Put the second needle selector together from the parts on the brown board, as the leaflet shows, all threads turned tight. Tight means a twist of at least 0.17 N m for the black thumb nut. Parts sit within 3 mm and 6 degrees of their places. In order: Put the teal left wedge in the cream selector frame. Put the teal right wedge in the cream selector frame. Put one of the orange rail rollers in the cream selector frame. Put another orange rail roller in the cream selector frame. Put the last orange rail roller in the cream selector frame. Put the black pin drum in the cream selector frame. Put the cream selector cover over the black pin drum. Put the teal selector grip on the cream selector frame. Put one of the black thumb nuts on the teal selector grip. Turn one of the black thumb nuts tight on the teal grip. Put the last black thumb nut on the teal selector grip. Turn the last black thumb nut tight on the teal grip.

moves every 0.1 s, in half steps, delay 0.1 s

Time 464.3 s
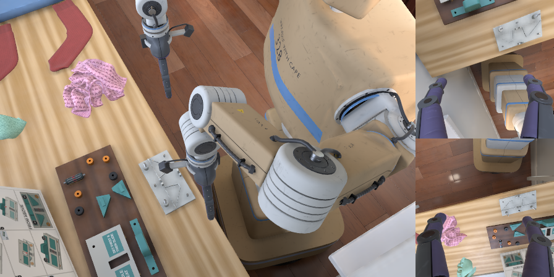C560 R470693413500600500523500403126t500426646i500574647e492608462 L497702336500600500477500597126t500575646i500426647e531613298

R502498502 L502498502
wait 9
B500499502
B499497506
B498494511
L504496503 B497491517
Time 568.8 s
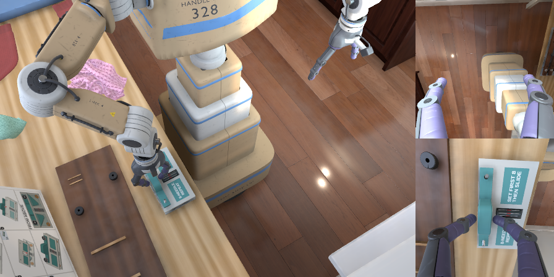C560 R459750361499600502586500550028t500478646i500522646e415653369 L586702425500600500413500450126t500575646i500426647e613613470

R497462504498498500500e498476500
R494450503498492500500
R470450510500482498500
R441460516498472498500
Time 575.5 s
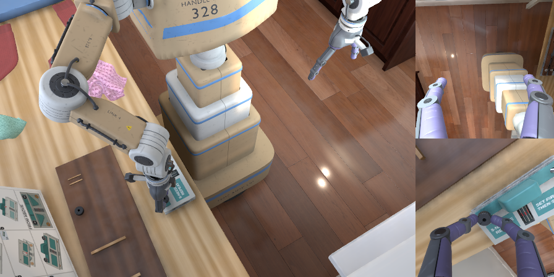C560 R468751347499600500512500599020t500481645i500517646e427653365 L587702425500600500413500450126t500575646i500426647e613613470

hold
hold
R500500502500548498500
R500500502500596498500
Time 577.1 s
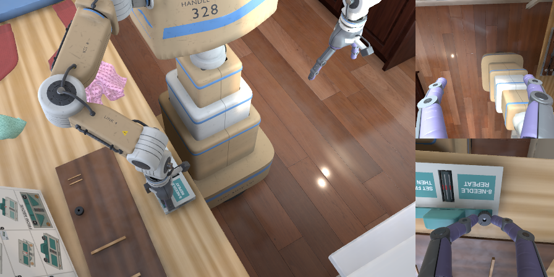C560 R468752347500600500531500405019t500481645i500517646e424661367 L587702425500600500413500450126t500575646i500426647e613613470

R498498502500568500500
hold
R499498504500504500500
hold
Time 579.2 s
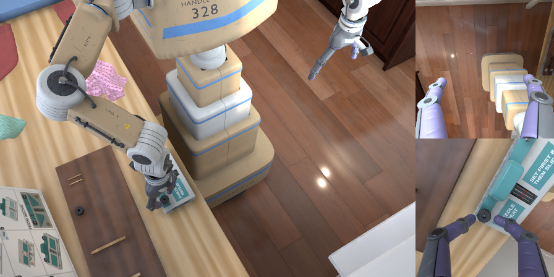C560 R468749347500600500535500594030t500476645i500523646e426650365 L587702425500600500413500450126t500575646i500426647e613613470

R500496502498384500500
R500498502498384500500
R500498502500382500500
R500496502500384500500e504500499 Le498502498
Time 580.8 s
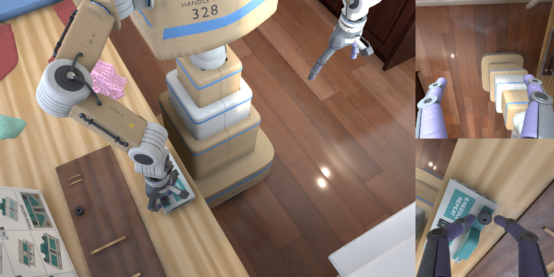C560 R468751347500600501447501415031t500476645i500523646e429647365 L587702425500600500413500450126t500575646i500426647e613613470

Rt500504500i500496500
hold
R500494502i500496500
Rt500503500i500496500
Rt500504500i500496500
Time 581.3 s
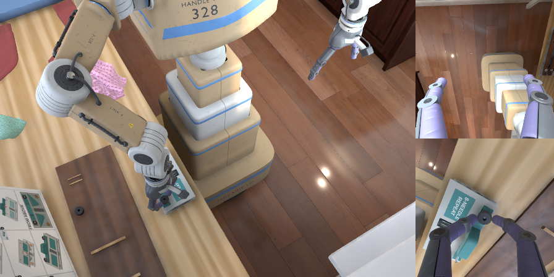C560 R468750347500600501446501416023t500480646i500520646e429647365 L587702425500600500413500450126t500575646i500426647e613613470

Rt500501500i500495500
R500498502498508500500t500501500i500496499
R500498502500550502500t500505498i500491496
R499498504500592500500t500510496i500486494
R501498504500610500500
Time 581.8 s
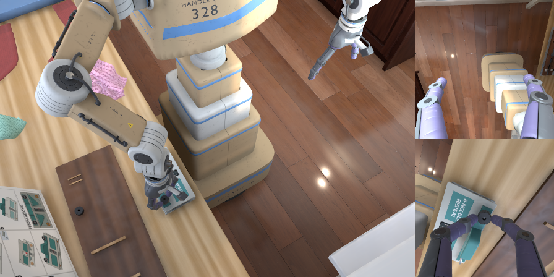C560 R468750346500600500427500432019t500481646i500517646e428649365 L587702425500600500413500450126t500575646i500426647e613613470

R501498504500616500500t500507498i500491497
R500498502500618500500t500504499i500494498
R500498502500618500500
R502498502500616500500
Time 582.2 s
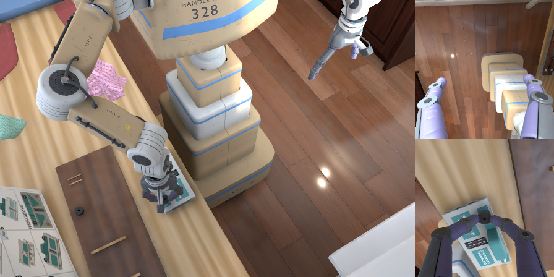C560 R468750347500600500401500512018t500482645i500517646e425653366 L587702425500600500413500450126t500575646i500426647e613613470

R502498502500616500500
R502498502500618500500
R500498502500616500500
R499498504500616500500e502508500
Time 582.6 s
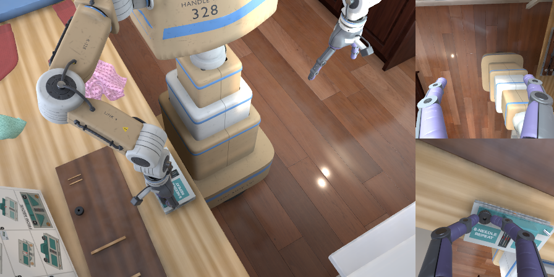C560 R468750347501600500446500584018t500482645i500517646e424656366 L587702425500600500413500450126t500575646i500426647e613613470

R502498502502614500500
R502498502502616500500
R502498502500616500500
R500498502500618502500
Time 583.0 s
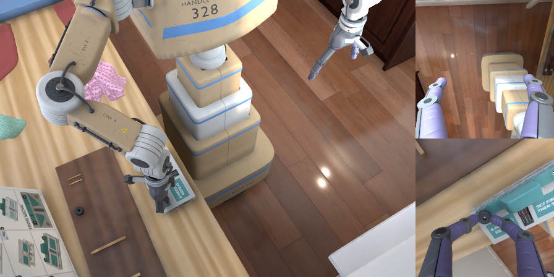C560 R468750347500600500530500595018t500483645i500517646e424659366 L587702425500600500413500450126t500575646i500426647e613613470

R500496502500616500500e508500497
R502498502500618500500
R500498502500614500500e508502497
R500498502500616500500e508498497
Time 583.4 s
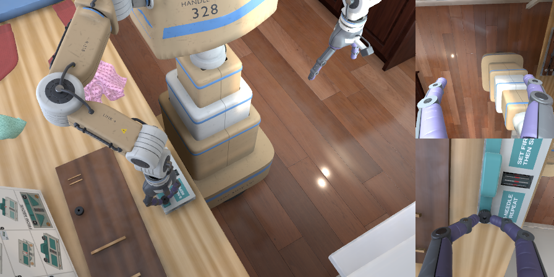C560 R468750347500600500592500538016t500483645i500516645e424659366 L587702425500600500413500450126t500575646i500426647e613613470

R500498502500618500500i500495499
R500498502500616500500e502500500
R499500504500618500500
R499500504500616500500e506504499
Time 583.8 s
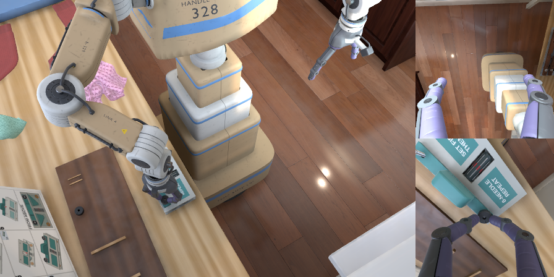C560 R468750347500600500593500463016t500483645i500515645e424659366 L587702425500600500413500450126t500575646i500426647e613613470

R498500502500616500500t500504499e502496500
R500500502500616500500
R499498504500610500500
R499500504500566500500e502504500
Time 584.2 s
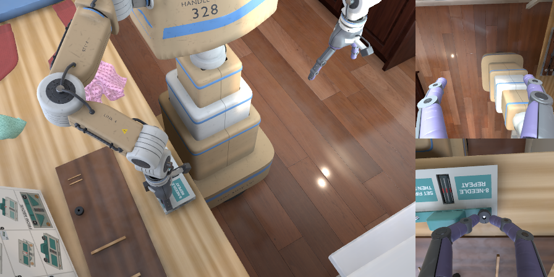C560 R468750347499600500522500402015t500483645i500515645e424660366 L587702425500600500413500450126t500575646i500426647e613613470

R500500502500524500500
R500498502500504500500
Ri500494498
hold
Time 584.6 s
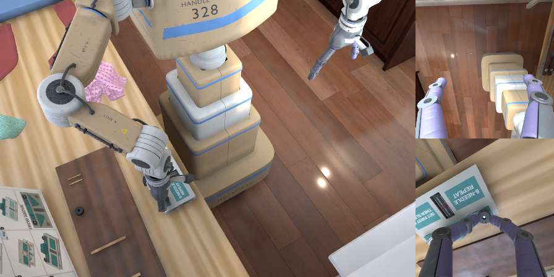C560 R468750347500600500501500400015t500484645i500515645e424659366 L587702425500600500413500450126t500575646i500426647e613613470

hold
Rt500501500i500498500
R499496504500490500500t500496501i500504501
R499492504500450500500t500494501i500508502
R500490502500408500500t500494500i500508501
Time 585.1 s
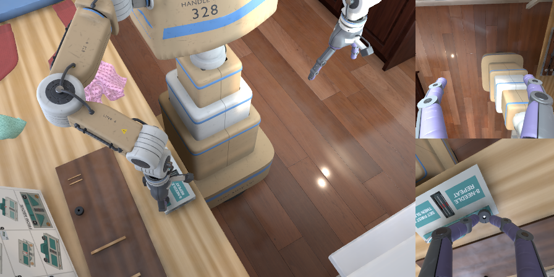C560 R468750347500600500517500401020t500481646i500517646e424659366 L587702425500600500413500450126t500575646i500426647e613613470

R500492502500388500500
R501494504500384500500t500498500e508484497
R501496504500384500500
R502496502500384500500
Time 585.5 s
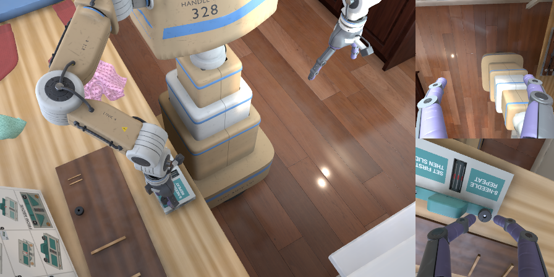C560 R468749347500600500580500439029t500477646i500523646e424657366 L587702425500600500413500450126t500575646i500426647e613613470

R500498502500384500500
R500496502500382500500e506484499
R499496504500384500500
R499496504500384500500
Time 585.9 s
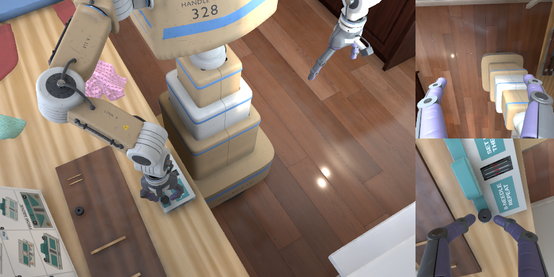C560 R468749347500600500598500522030t500476646i500523646e425654366 L586702425500600500413500450126t500575646i500426647e613613470

R502496502500384500500e512486498
R500498502500382500500
R500496502498384500500
R499496504498382500500e510484497
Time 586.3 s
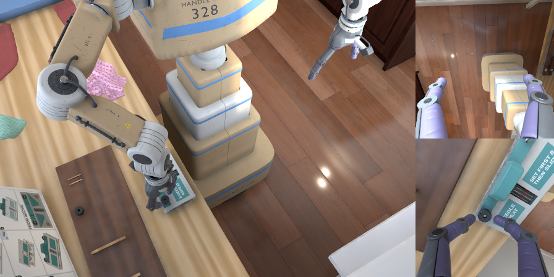C560 R468749347500600500545500589030t500476646i500523646e426651365 L587702425500600500413500450126t500575646i500426647e613613470

R499496504500384500500
R500498502500386500500
R500498500500384500500
R498496502500384500500e506498499
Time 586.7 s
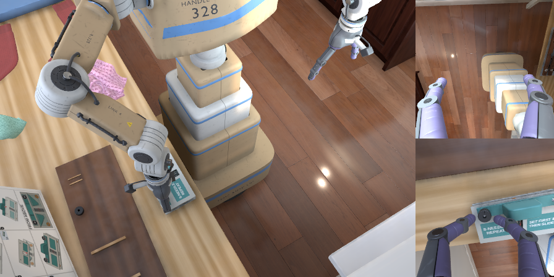C560 R468749347500600501451499587030t500476646i500523646e428647365 L587702425500600500413500450126t500575646i500426647e613613470

R500496502498384498500e498504500
R500496502498384498500
R500496502500384500500e506506499
R499498504500384502500
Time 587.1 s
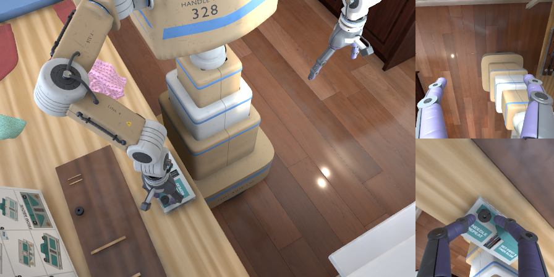C560 R468749347500600501402500518030t500476646i500523646e428647365 L586702425500600500413500450126t500575646i500426647e613613470

R500498502498384500500e504502499
R500498502500384500500
R500502502500384500500
R502508502500394498500
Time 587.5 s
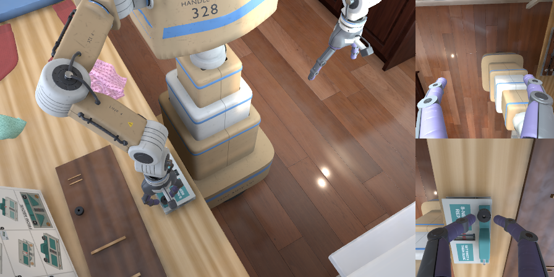C560 R468750347499600500423500436030t500476646i500523646e429647365 L587702425500600500413500450126t500575646i500426647e613613470

R500506502500432500500
R500500502498476500500
hold
hold
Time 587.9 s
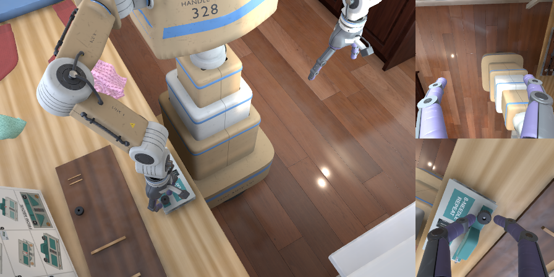C560 R468751347500600500446500416030t500476646i500523646e430646365 L587702425500600500413500450126t500575646i500426647e613613470

Rt500505500i500495500
hold
R501496504i500495500
Rt500499500i500495500
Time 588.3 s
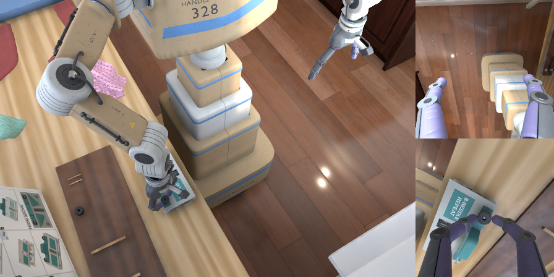C560 R468751347500600500446500416023t500480646i500519647e429646365 L587702425500600500413500450126t500575646i500426647e613613470

Rt500501499i500498499
Rt500505498i500492497
Rt500509497i500488495
Rt500507498i500490496
Ri500491497
Rt500504499i500493498
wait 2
R500498502500508500500
R500498502500548500500
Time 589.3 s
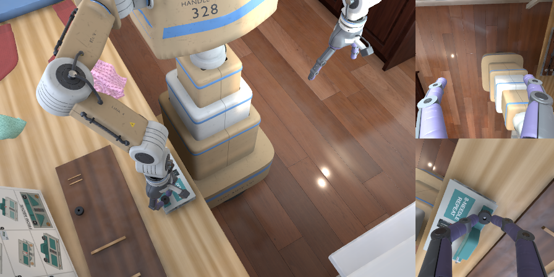C560 R468751347500600500446500416019t500482645i500518646e429646365 L587702425500600500413500450126t500575646i500426647e613613470

R500496502500592500500
R500496502500614500500
R500498502500616500500
R499498504500616500500
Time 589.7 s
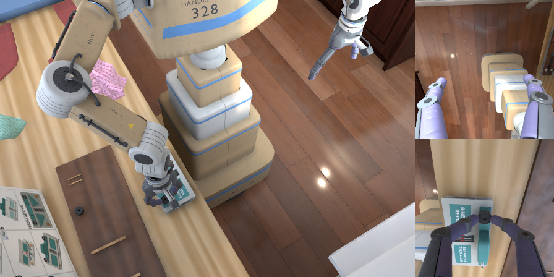C560 R468751347500600500405500469019t500482645i500517646e427650365 L587702425500600500413500450126t500575646i500426647e613613470

R499498504500616500500
R500498502500616500500
R500496502500618500500
R502496502500616500500e504510499
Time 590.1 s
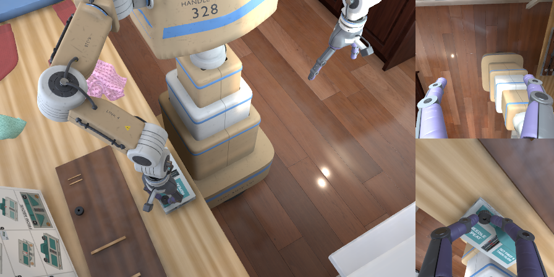C560 R468751347500600500410500543019t500482645i500517646e426653366 L587702425500600500413500450126t500575646i500426647e613613470

R502498502502614500500
R502498502500618500500
R500498502500616500500
R499498504500618500500
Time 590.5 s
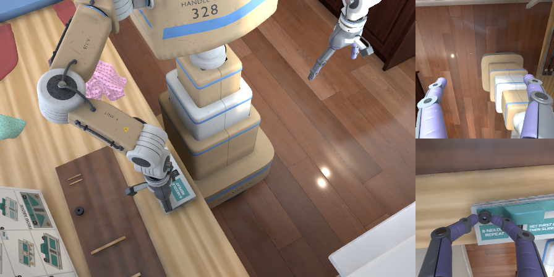C560 R468751347500600500475500597019t500482645i500517646e425656366 L587702425500600500413500450126t500575646i500426647e613613470

R499498504502616500500
R502496502502616500500e504510501
R502498502500616500500
R500498502500618502500e504504501
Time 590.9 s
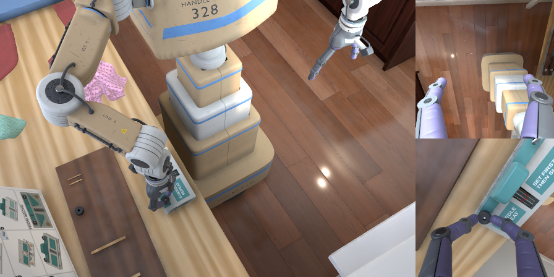C560 R468751347501600500558500581019t500482645i500517646e424659366 L587702425500600500413500450126t500575646i500426647e613613470

R500498502500618500500e508498497
R500498502500618500500
R500498502500616500500e506502499
R500498502500616500500
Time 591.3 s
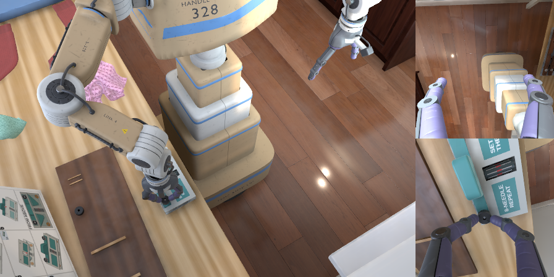C560 R468751347500600500600500506019t500482645i500517646e424659366 L587702425500600500413500450126t500575646i500426647e613613470

R500498502500618500500e506502499
R500498502500616500500e508494497
R500498502500616500500
R500498502500618500500
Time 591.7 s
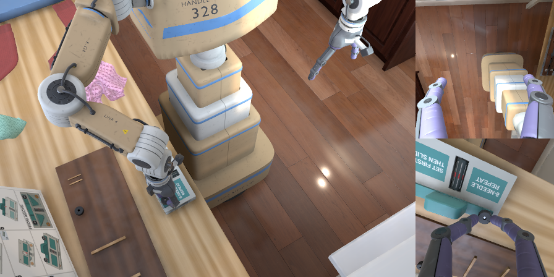C560 R468751347499600500569500428018t500482645i500517646e425659366 L587702425500600500413500450126t500575646i500426647e613613470

R498498502500610498500
R497498504500566500500
R499498504500526500500
hold
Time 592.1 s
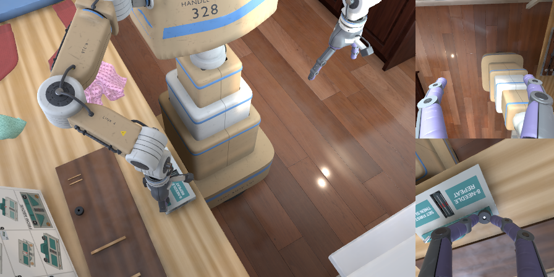C560 R468751347500600500503500400018t500482645i500517646e424661367 L587702425500600500413500450126t500575646i500426647e613613470

hold
R500496502i500495499
R500494502500490500500t500501500i500498500
R499490504500452500500t500499500i500501500e509486495
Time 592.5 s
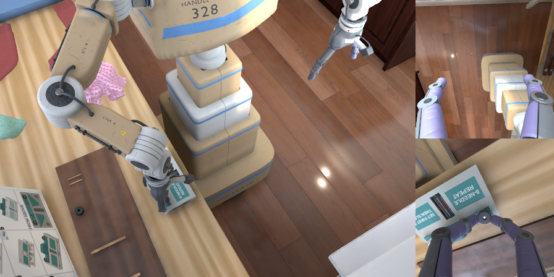C560 R468750347500600500504500400018t500482645i500517646e424661367 L587702425500600500413500450126t500575646i500426647e613613470

R499488504498412500500t500496500i500503500e509470493
R502490502498392500500i500504500e509470495
R502492502500390500500t500497500i500504500e508480497
R502494502500388500500t500498500i500503500e508486497
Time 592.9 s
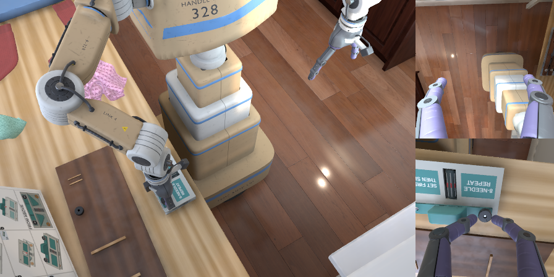C560 R468749347500600500571500429025t500479645i500520646e424655366 L587702425500600500413500450126t500575646i500426647e613613470

R500498502500390500500i500502500
R500498502500388500500
R500496502500386500500
R501496504500388500500
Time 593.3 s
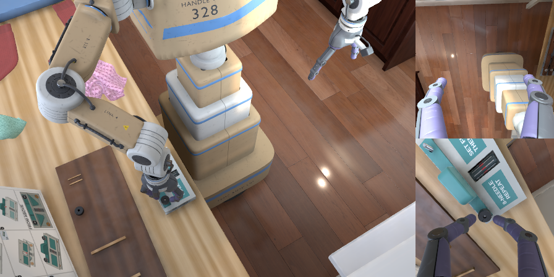C560 R468749347500600500600500505028t500477645i500522646e425653366 L586702425500600500413500450126t500575646i500426647e613613470

R501496504500388500500
R500496502498388500500
R500498502498388500500
R499506504500388500500e517486496
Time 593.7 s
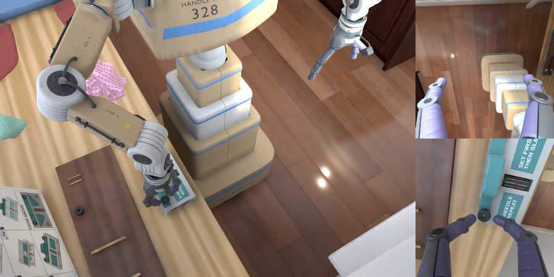C560 R468749347500600500563500578028t500477645i500522646e426652366 L587702425500600500413500450126t500575646i500426647e613613470

R500514502500396500500
R500510502498434500500
R500502502498476500500
R499496504500496500500
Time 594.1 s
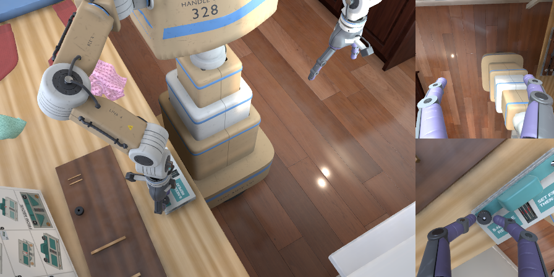C560 R468752347500600500518500598028t500477645i500522646e428650365 L587702425500600500413500450126t500575646i500426647e613613470

hold
hold
R500498500t500503500i500496500
R498500500
Rt500503500i500496500
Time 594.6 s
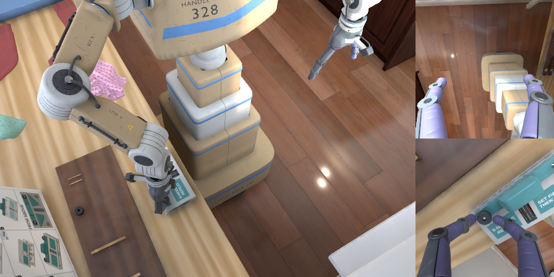C560 R468752347500600500517500599024t500479645i500520646e428650365 L587702425500600500413500450126t500575646i500426647e613613470

Rt500503500i500496500
Rt500499501i500499500
R500496502500508500500t500503499i500493498
R500496502500546500500t500507497i500488495
R500498502500588500500t500509496i500486494
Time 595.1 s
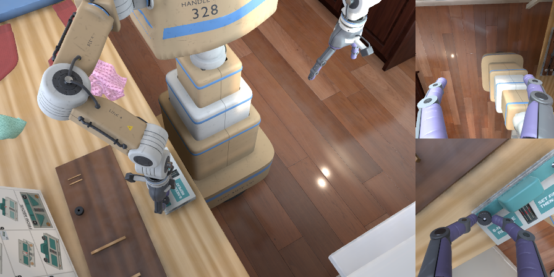C560 R468752347500600500524500597021t500480646i500518647e427651365 L587702425500600500413500450126t500575646i500426647e613613470

R502498502500610500500t500508497i500487495
R502496502500612500500t500509497i500487495
R502496502500612500500e502508500
R500496502500612500500
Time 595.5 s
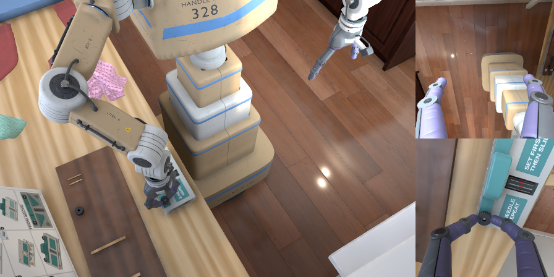C560 R468752347501600500586500551019t500481645i500517646e426654366 L586702425500600500413500450126t500575646i500426647e613613470

R500496502500612500500
R500496502500612500500
R500496502500612500500
R500496502500612500500
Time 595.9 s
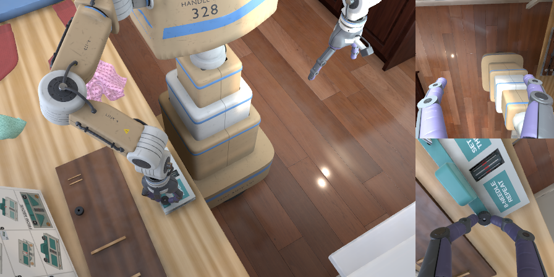C560 R468752347500600500598500480019t500481645i500517646e425657366 L587702425500600500413500450126t500575646i500426647e613613470

R500496502500610500500e506508499
R500496502500612500500
R502496502500612500500
R500496502500606500500
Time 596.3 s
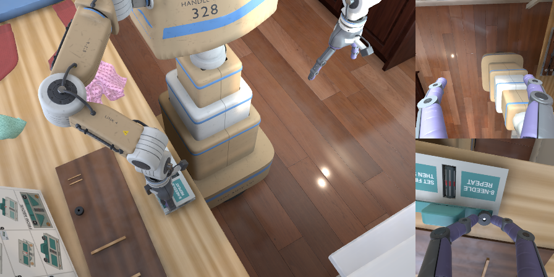C560 R468752346500600500550500413019t500481645i500517646e424659366 L587702425500600500413500450126t500575646i500426647e613613470

R499496504500564500500
R499496504500524500500
hold
hold
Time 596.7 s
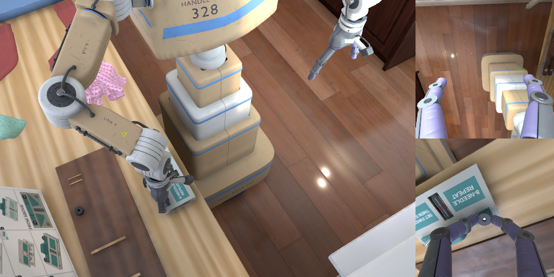C560 R468752346500600500501500400019t500481645i500517646e424661367 L586702425500600500413500450126t500575646i500426647e613613470

R502494502t500504499i500493498
R502492502500492500500t500499500i500499500
R502486502500454500500t500498500i500502500
R500480502500412500500t500497500i500503500e505478497
R499484504500392500500e505478497
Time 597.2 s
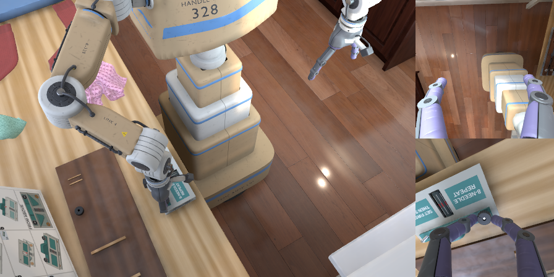C560 R468750346500600500525500403022t500479645i500518646e424659366 L586702425500600500413500450126t500575646i500426647e613613470

R499492504500388500500i500503500e506486497
R502496502500388500500t500499500i500503500e508488497
R502496502500390500500
R502496502500390500500
